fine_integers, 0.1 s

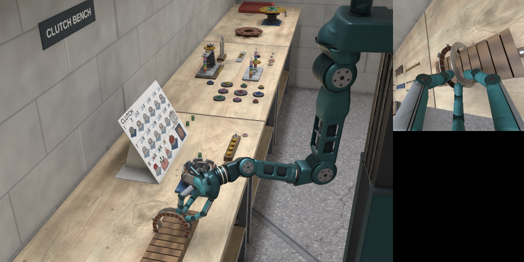R 519 182 967, 60 33 -73, -62 -38 -68, 23, tips 0 -19 153, 18 10 152, -17 10 153. Base. Camera 304 1362 1905, 13 -87 -47, -99 -13 -2
51877,18187,96706,-21278,12145,-5062,2282,0,-1902,15261,1756,1014,15247,-1718,992,15255,0,0,0

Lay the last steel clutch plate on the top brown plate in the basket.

52147,17881,96202,-21292,12118,-5169,2222,0,-1924,15270,1715,1021,15235,-1704,973,15250,-5,0,0
